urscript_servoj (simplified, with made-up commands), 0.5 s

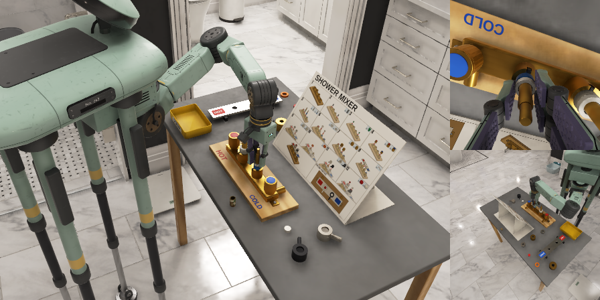R joints -8 106 75 125 68 93 62, 422 -314 107, 0 0 -100, 2 100 0, 22. Torso joints 618. Base. Camera -396 -980 1022, 55 54 -64, 70 -71 0
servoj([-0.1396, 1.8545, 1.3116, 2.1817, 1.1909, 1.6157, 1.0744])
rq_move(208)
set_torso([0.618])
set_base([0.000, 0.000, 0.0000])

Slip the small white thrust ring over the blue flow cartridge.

servoj([-0.1403, 1.8513, 1.3166, 2.1857, 1.1970, 1.6113, 1.0727])
rq_move(184)
